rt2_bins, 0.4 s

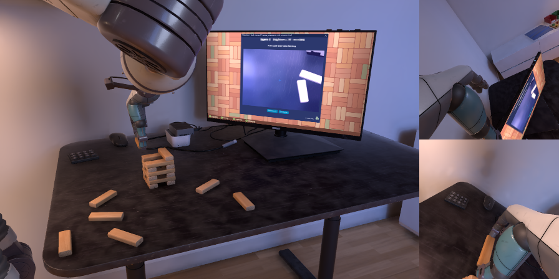R 437 2 109, 0 0 -100, 18 98 0, 46, tips 22 11 154, 22 102 155, 9 54 83. L 814 32 598, -1 0 -100, -100 0 1, 119, tips 21 14 152, 30 -130 154, 6 -130 154. Camera 142 -918 424, 47 82 -32, 86 -50 -1

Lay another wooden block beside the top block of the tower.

0 122 73 128 129 128 139 189 128 129 127 128 128 128 128 129 126 128 128 128 128 128 128 0 128 128 128 128 128 128 128 128 128
